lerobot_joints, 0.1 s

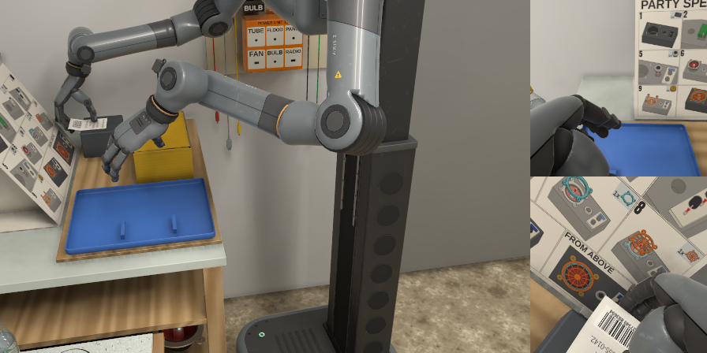R joints 21 31 -13 67 31 -66 9, 584 -397 893, -33 0 -94, 94 -6 -33, 50, tips 17 14 124, 27 80 125, 6 80 124, -16 80 121. L joints 5 35 -52 118 0 -62 94, 453 28 977, 0 -52 -86, -94 -29 18, 96, tips 17 13 122, 29 -105 124, 6 -107 125, -18 -107 121. Torso joints 848. Base. Camera 450 1131 1490, -22 -85 -47, -97 25 -1
{"right_j1.pos": 21.1, "right_j2.pos": 31.1, "right_j3.pos": -13.3, "right_j4.pos": 66.8, "right_j5.pos": 31.1, "right_j6.pos": -66.1, "right_j7.pos": 8.6, "right_grip.pos": 52, "right_thumb_x.pos": 17.0, "right_thumb_y.pos": 13.7, "right_thumb_z.pos": 123.6, "right_index_x.pos": 26.6, "right_index_y.pos": 80.2, "right_index_z.pos": 124.8, "right_middle_x.pos": 5.6, "right_middle_y.pos": 79.6, "right_middle_z.pos": 124.4, "right_ring_x.pos": -15.6, "right_ring_y.pos": 80.1, "right_ring_z.pos": 121.0, "left_j1.pos": 4.8, "left_j2.pos": 34.7, "left_j3.pos": -52.2, "left_j4.pos": 118.3, "left_j5.pos": 0.2, "left_j6.pos": -62.1, "left_j7.pos": 94.2, "left_grip.pos": 100, "left_thumb_x.pos": 16.7, "left_thumb_y.pos": 12.8, "left_thumb_z.pos": 121.8, "left_index_x.pos": 28.9, "left_index_y.pos": -104.7, "left_index_z.pos": 123.9, "left_middle_x.pos": 5.6, "left_middle_y.pos": -107.4, "left_middle_z.pos": 124.6, "left_ring_x.pos": -18.0, "left_ring_y.pos": -107.2, "left_ring_z.pos": 120.9, "t1.pos": 848.0, "forward.pos": 0.0, "left.pos": 0.0, "turn_left.pos": 0.0}

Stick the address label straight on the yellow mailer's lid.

{"right_j1.pos": 21.1, "right_j2.pos": 31.1, "right_j3.pos": -13.3, "right_j4.pos": 66.8, "right_j5.pos": 31.1, "right_j6.pos": -66.1, "right_j7.pos": 8.6, "right_grip.pos": 52, "right_thumb_x.pos": 17.0, "right_thumb_y.pos": 13.3, "right_thumb_z.pos": 123.6, "right_index_x.pos": 26.7, "right_index_y.pos": 80.4, "right_index_z.pos": 124.8, "right_middle_x.pos": 5.6, "right_middle_y.pos": 79.4, "right_middle_z.pos": 124.4, "right_ring_x.pos": -16.0, "right_ring_y.pos": 79.9, "right_ring_z.pos": 121.0, "left_j1.pos": 4.8, "left_j2.pos": 34.7, "left_j3.pos": -52.2, "left_j4.pos": 118.3, "left_j5.pos": 0.2, "left_j6.pos": -62.1, "left_j7.pos": 94.2, "left_grip.pos": 100, "left_thumb_x.pos": 16.6, "left_thumb_y.pos": 13.8, "left_thumb_z.pos": 121.6, "left_index_x.pos": 29.2, "left_index_y.pos": -105.6, "left_index_z.pos": 123.7, "left_middle_x.pos": 5.6, "left_middle_y.pos": -106.3, "left_middle_z.pos": 124.6, "left_ring_x.pos": -17.9, "left_ring_y.pos": -107.1, "left_ring_z.pos": 121.0, "t1.pos": 848.0, "forward.pos": 0.0, "left.pos": 0.0, "turn_left.pos": 0.0}
